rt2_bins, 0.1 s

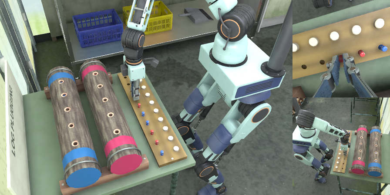R 402 -75 43, 1 0 -100, 0 100 0, 11. Base. Camera 646 746 887, -24 -66 -71, -94 34 0

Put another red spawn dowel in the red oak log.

0 128 128 131 128 128 128 241 128 128 128
